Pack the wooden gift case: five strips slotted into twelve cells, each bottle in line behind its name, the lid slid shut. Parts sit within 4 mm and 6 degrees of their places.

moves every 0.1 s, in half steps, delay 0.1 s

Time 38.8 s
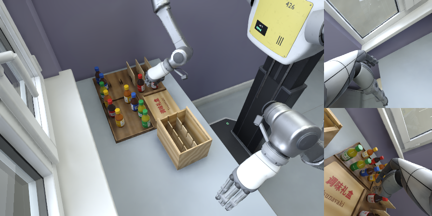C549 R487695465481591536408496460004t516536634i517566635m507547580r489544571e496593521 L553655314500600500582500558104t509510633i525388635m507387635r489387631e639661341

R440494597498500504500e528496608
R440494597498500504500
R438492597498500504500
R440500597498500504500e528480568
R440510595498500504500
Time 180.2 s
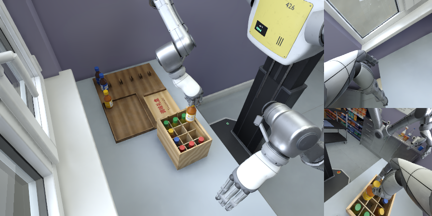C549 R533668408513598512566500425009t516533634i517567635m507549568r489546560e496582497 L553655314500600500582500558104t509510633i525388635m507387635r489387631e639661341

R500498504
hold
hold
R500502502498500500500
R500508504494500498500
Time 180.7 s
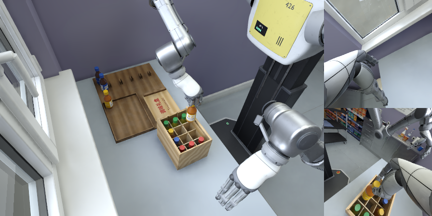C549 R533668408513598511566500425009t516533634i517567635m507549568r489546560e496582498 L553655314500600500581500558104t509510633i525388635m507387635r489387631e639661341

R500524506
R502542506
R502552504
R502556502e503536488
R502558502
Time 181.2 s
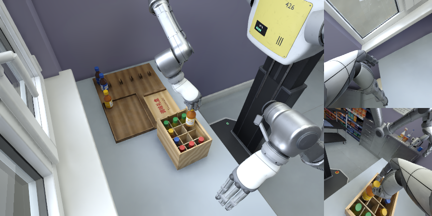C549 R532677408514599509566497425009t516533634i517567635m507549568r489546560e496590498 L553655314500600500581500558104t509510633i525388635m507387635r489387631e639661341

R502560502
R500568502
R498572502500500500500e511558485
R498564502500500498500e513554485
R500548502e511542489
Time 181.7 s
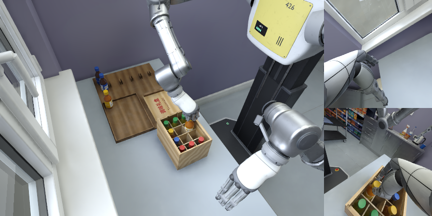C549 R532695408515598510566497425009t516533634i517567635m507549568r489546560e498602495 L553655314500600500581500558104t509510633i525388635m507387635r489387631e639661341

R500536502500500500500
R502528502
R502514502
hold
hold
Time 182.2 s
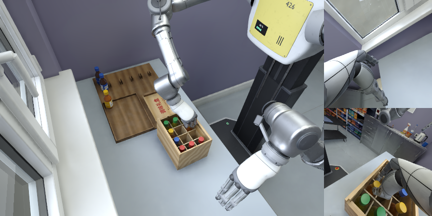C549 R532705407516598510566497425009t516533634i517567635m507549568r489546560e500610493 L553655314500600500581500558104t509510633i525388635m507387635r489387631e639661341

hold
hold
R500496504
R500496506
hold
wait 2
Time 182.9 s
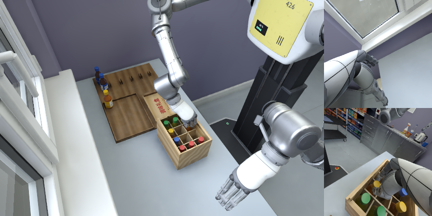C549 R532705408516598510566497425009t516533634i517567635m507549568r489546560e499610494 L553655314500600500581500558104t509510633i525388635m507387635r489387631e639661341

R500498502t502508498i501492498
Rt500501500i500499500
R502498502t500499500i500501500
Rt500499500
Rt500499500i500501500
Rt500499500
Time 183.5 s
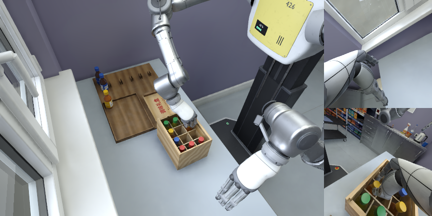C549 R532705408516598510566497425012t515531634i517569636m507549568r489546560e499610494 L553655314500600500581500558104t509510633i525388635m507387635r489387631e639661341

Rt500498500i500502500
hold
Rt500499500
Ri499502500m500499505r500498505
R502488504500502500500m500499506
R500468504500506500500m500501508r500499507
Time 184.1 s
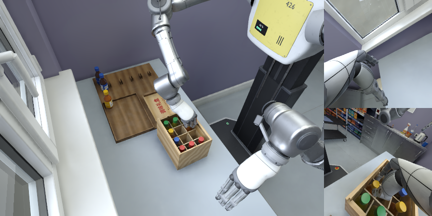C549 R532705408516598510566497425014t515529634i517571636m507548568r489546561e499610494 L553655314500600500581500558104t509510633i525388635m507387635r489387631e639661341

R487450513500514502500m500500508r500499506e487452521
R466440528500526504500r500499506e482430539
R443450547500534504500e482430559
R424474562502534504500m500500502
R412492569502534504500
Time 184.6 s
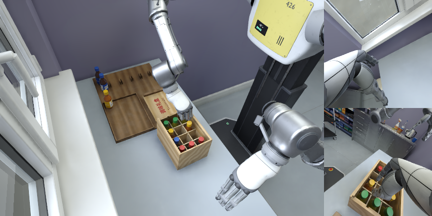C549 R525694413515599507552499415015t515529634i516573636m507547579r489544571e496596502 L553655314500600500582500558104t509510633i525388635m507387635r489387631e639661341

R410500571500534504500
R410502571500532504500e502482568
R410502571502532506500e504484560
R410500569502532506500e507490556
R412502569502532504500e507492552 Le496500500
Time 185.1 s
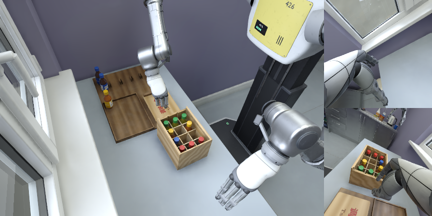C549 R500693431513599504524501403015t515529634i516573636m507547580r489544571e496589521 L553655314500600500581500558104t509510633i525388635m507387635r489387631e639661341

R412500567502532504500e507490545
R412502569502532506500e509496545
R408498569502532506500e510498541
R412502569502532506500e508500533
R412502569502532506500e506500526
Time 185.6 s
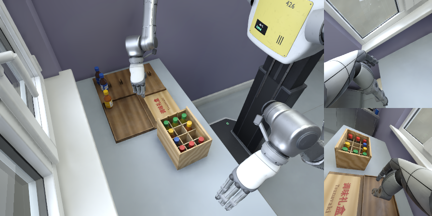C549 R475694449510599502494502400015t515529634i516573636m507547580r489544571e498587535 L553655314500600500581500558104t509510633i525388635m507387635r489387631e639661341

R410500567500532506500e507502522
R412500565500532506500e505506514
R410500569502532506500e505510514
R412500569502532504500e504512508
R412500567502532504500
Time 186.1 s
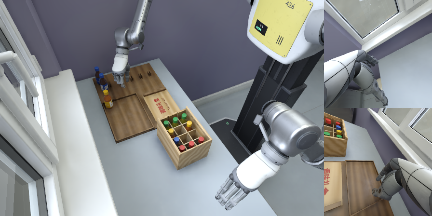C549 R451694467506600500465502406015t515529634i516573636m507547580r489544571e500588542 L553655314500600500581500558104t509510633i525388635m507387635r489387631e639661341

R410500567502532506500
R410502567502532506500
R412502565502532506500
R418502559502530506500e493530478
R433500550502524506500e493524476
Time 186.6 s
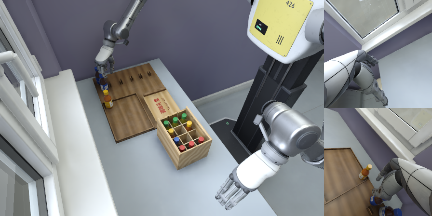C549 R426695485503600499439501421015t515529634i516573636m507547580r489544571e501593543 L553655314500600500581500558104t509510633i525388635m507387635r489387631e640661341

R452498535502518504500
R475498519502510504500
R492498508
hold
hold
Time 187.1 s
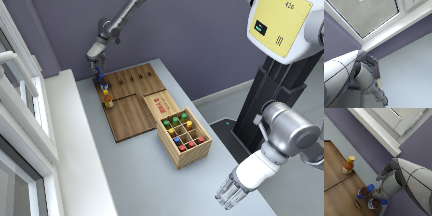C549 R414695493500600500428500430015t515529634i516573636m507547580r489544571e500597540 L553655314500600500581500558104t509510633i525388635m507387635r489387631e639661341

hold
hold
hold
R506496496
hold
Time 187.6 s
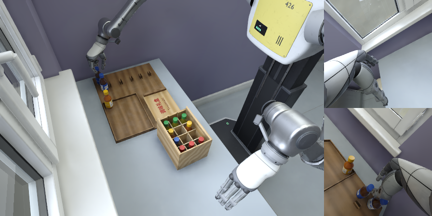C549 R414696493500600500428500430015t515529634i516573636m507547580r489544571e500597540 L553655314500600500581500558104t509510633i525388635m507387635r489387631e639661341

hold
hold
R502512498t500497500i500502500
R504526498
R504538500
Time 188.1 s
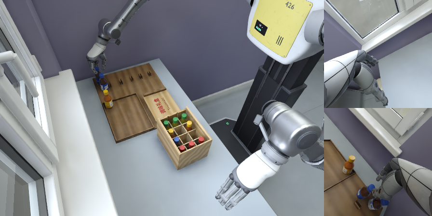C549 R415697492500600500428500430016t515528634i517574636m507547580r489544571e500598539 L553655314500600500581500558104t509510633i525388635m507387635r489387631e639661341

R504538500500502500500
R504534500
R504524500
R504512502
R504502498
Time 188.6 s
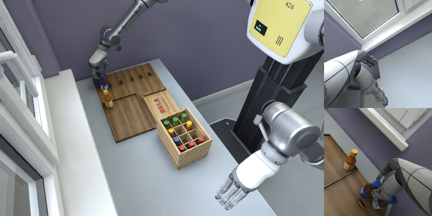C549 R415706493500600500428500431019t515526634i517575636m507547580r489544571e500607537 L553655314500600500581500558104t509510633i525388635m507387635r489387631e639661341

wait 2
Rt500502500i499497499
Rt501505500i500493499
Rt501509500i500490500
Rt502510500i501491500
Rt500503499i500498499m500500499
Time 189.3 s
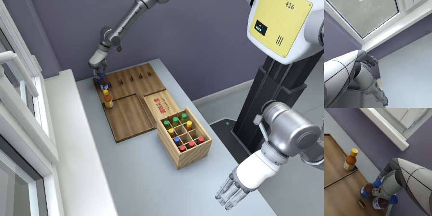C549 R415707493500600500428500431011t515531634i516568636m507547580r489544571e501607536 L553655314500600500581500558104t509510633i525388635m507387635r489387631e639661341

Rt500509497i501493497m500500497r500500497
Rt501515494i502486494
Rt501515495m500500496r500500497
R504492500t501516495i503484495m500500497r500500497
R504476500500498500500t501516496m500500497r500500497
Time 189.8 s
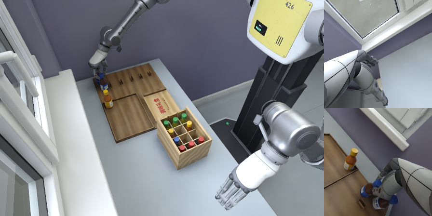C549 R415707492500600500428500431009t516533633i517567635m507548577r489544568e501607536 L553655314500600500581500558104t509510633i525388635m507387635r489387631e639661341

R508456496500494500500t501516496m500500497r500500497
R525440483500484500500t501516496m500500497r500501497e499452518
R544432469500474500500t501516495m500500497r500501497e501444524
R565444452500470500500t501516495m500500497r500501497
R580460441500470500500t501516495m500500497
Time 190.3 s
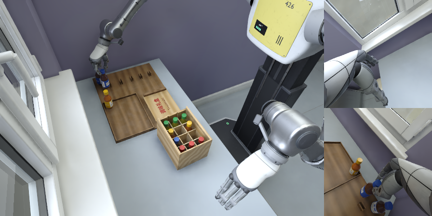C549 R421695488500600500438500422009t516533634i517567635m507548572r489545563e500597541 L553655314500600500581500558104t509510633i525388635m507387635r489387631e639661341

R586470435500470500500t501516496m500500497r500501498
R588472431500468498500t501516496m500501497
R590474431500470498500t501516496r500501499e496472494
R588474433498470498500t502516495r500501499e495474488
R590474433498470498500t502516495
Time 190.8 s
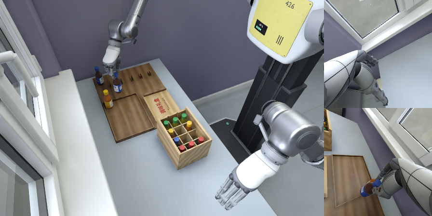C549 R442688471499600501462500408009t516533634i517567635m507549568r489546561e501585544 L553654314500600500581500558104t509510633i525388635m507387635r489387631e639661341

R590476433500470498500t502516495
R588474433500470500500t502515495
R590476433500470500500t502515495e492484473
R590476433500470498500t502515495e492482469
R590476433498470498500t502516495
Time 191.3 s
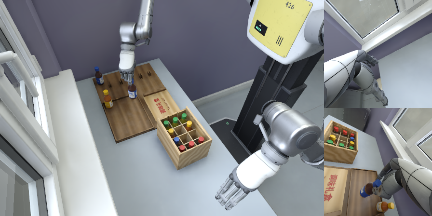C549 R465682454499600500488500401009t516533634i517567635m507549568r489546560e500578540 L553654314500600500581500558104t509510633i525388635m507387635r489387631e639661341

R590478435498472498500t502516495
R588476435500472500500t502516495
R590474435500470500500t502515495e489492451
R590474435500470500500t502515495e489492445
R588476435500472498500t502515495e491490445
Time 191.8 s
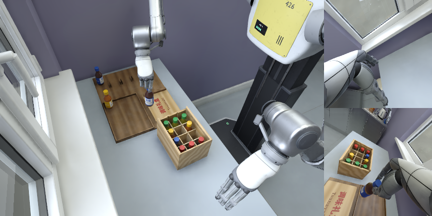C549 R487676436499600500516500401009t516533634i517567635m507549568r489546560e498574531 L553654314500600500581500558104t509510633i525388635m507387635r489387631e639661341

R588476435498472498500e492494439
R588476435498470500500
R588476437500470500500
R588478439500472498500
R588476437500472498500e500496424
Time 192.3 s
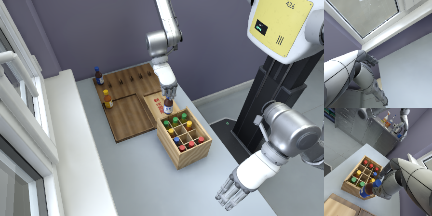C549 R510670418499600500541500409009t516533634i517567635m507549568r489546560e496572516 L553655314500600500581500558104t509510633i525388635m507387635r489387631e639661341

R586476437500470500500e503498422
R586480437500470500500e505506422
R582490443498472500500e506516426
R575500448498476500500e508524430
R554506463500482500500e507526446
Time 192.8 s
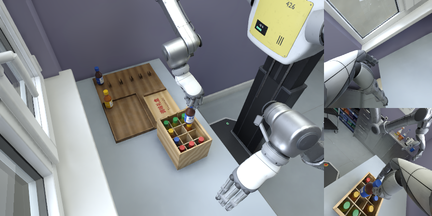C549 R532667401499600500564500423009t516533634i517567635m507549568r489546560e497572495 L553655314500600500581500558104t509510633i525388635m507387635r489387631e639661341

R535506476500488498500e506520462
R519502491e503512482
R506498500498498500500
hold
hold
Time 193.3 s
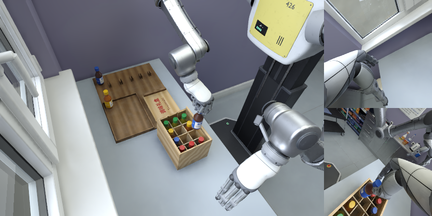C549 R538668397500600500570500428009t516533634i517567635m507549568r489546560e498575487 L553655314500600500581500558104t509510633i525388635m507387635r489387631e639661341

hold
hold
hold
R500498506
hold
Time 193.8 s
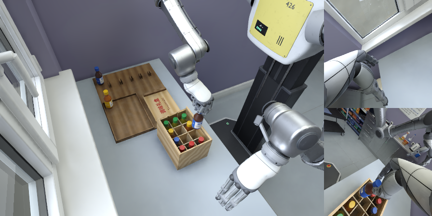C549 R538668397500600500570500428009t516533634i517567635m507549568r489546560e498575487 L553655314500600500581500558104t509510633i525388635m507387635r489387631e639661341

hold
hold
hold
R502510502498500498500
R502524504496500498500
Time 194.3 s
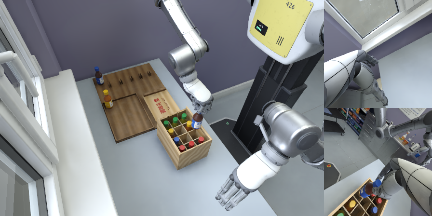C549 R538668397500600500570500428009t516533634i517567635m507549568r489546560e498575487 L553655314500600500581500558104t509510633i525388635m507387635r489387631e639661341

R502538504
R502548504
R502554504e501542488
R502554504e503538488
R502556504e505544486
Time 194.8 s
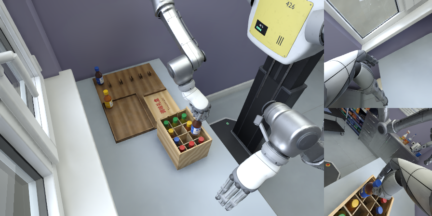C549 R538681397501600499570498428009t516533634i517567635m507549568r489546560e498584486 L553655314500600500581500558104t509510633i525388635m507387635r489387631e639661341

R502560502e505550488 Le496498500
R500568502500500498500e507556490
R500576504
R498560502500502498500
R500548502
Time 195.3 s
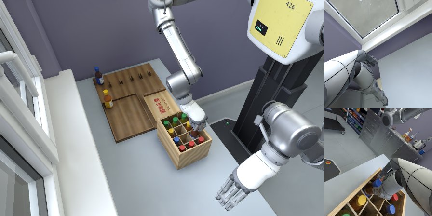C549 R538699397503600499570498428009t516533634i517567635m507549568r489546560e500597483 L553655314500600500581500558104t509510633i525388635m507387635r489387631e639661341

R502536502
R502526502
R500512502
R502502504
hold
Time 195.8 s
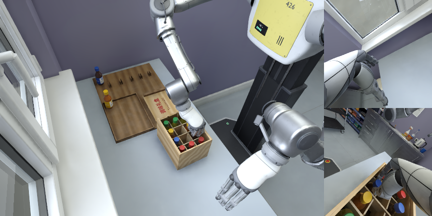C549 R537707397503600499569497428009t516533634i517567635m507549568r489546560e501606483 L553655314500600500581500558104t509510633i525388635m507387635r489387631e639661341

R502498504
Rt502512497i501488496
Rt501504499i500496499
Rt500499500i500501500
hold
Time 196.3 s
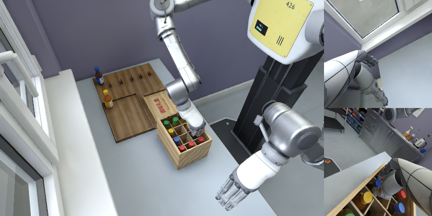C549 R538707397503600499569497428010t516532634i517569635m507549568r489546560e501606483 L553655314500600500581500558104t509510633i525388635m507387635r489387631e639661341

R502500502t500499500
Rt500499500i500501500
Rt500498500
Ri500501500
R502494504t500499500
R502478504e498488498
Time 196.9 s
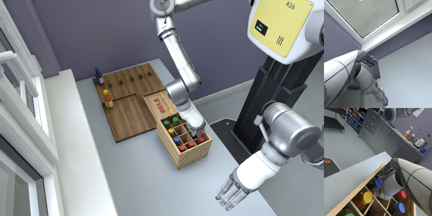C549 R538707397503600499569497428014t515530634i517571635m507549568r489546560e501606483 L553655314500600500581500558104t509510633i525388635m507387635r489387631e639661341

R500458504e494470500
R496432506500510500500e487440509
R487418511500520500500e485422517
R465428524500528500500i500501500m500499505r500498504
R442452539500534500500m500498508r500499506
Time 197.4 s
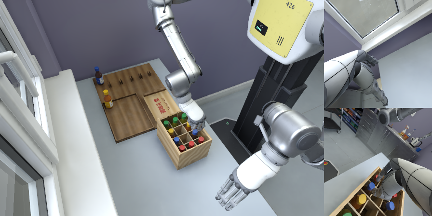C549 R536695398503600499564498423014t515530634i517571635m507549568r489546560e499593485 L553655314500600500582500558104t509510633i525388635m507387635r489387631e639661341

R423476550500536500500t500499500i499501500m500498508r500499507
R413496555500532500500m499499506r500499506
R409506557500530500500m499500505r500499505
R409508555502532500500m500500502r500499504
R411506555502532500500m500501502
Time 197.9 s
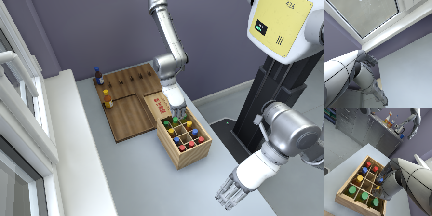C549 R515689409502600499538498408014t515529634i516572635m507546578r489544569e495590505 L553655314500600500582500558104t509510633i525388635m507387635r489387631e639661341

R411506555500530502500
R408506557500530502500
R408506557500532500500m500500501e504498542
R409506555500532502500
R409506553502530502500
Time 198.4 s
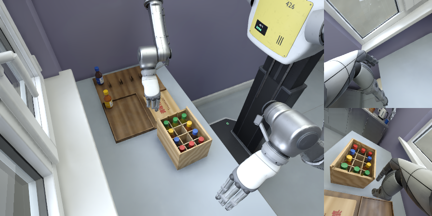C549 R490691424502600499510499401015t515529634i516572635m507547579r489544571e496591521 L553655314500600500581500558104t509510633i525388635m507387635r489387631e639661341

R409506555502530502500
R409504553500530502500
R409506555500530502500
R409504555502532502500
R409504555502532502500
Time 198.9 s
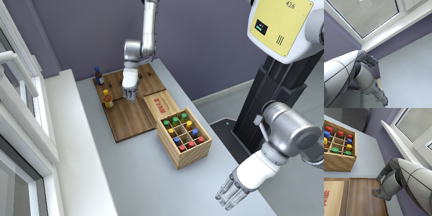C549 R465693438501600499482499402014t515529634i516572635m507547580r489544571e497592529 L553655314500600500581500558104t509510633i525388635m507387635r489387631e639661341

R409504553500530502500e500504498
R409504553500530502500e498508492
R409504551502530502500e499510486
R415504549502530502500
R425502544502526502500
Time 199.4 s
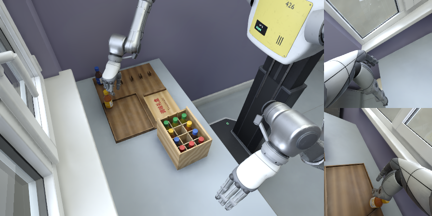C549 R440694452501600499455500411014t515529634i516572635m507547580r489544571e497593530 L553655314500600500581500558104t509510633i525388635m507387635r489387631e639661341

R442502535502520502500
R463502522502514502500
R483500509
R498498504
R504498502500500502500
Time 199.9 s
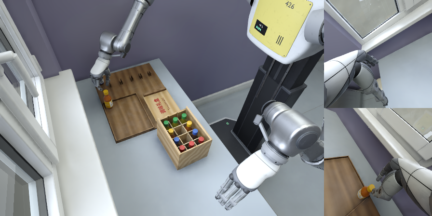C549 R426695459501600500441501419014t515529634i516572635m507547580r489544571e497597528 L553655314500600500581500558104t509510633i525388635m507387635r489387631e639661341

hold
hold
hold
hold
R504496498
hold
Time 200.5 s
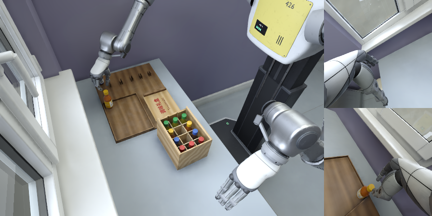C549 R426696460500600500441500419014t515529634i516572635m507547580r489544571e497597528 L553655314500600500581500558104t509510633i525388635m507387635r489387631e639661341

R506496498
hold
hold
hold
R504512500t500498500i500502500
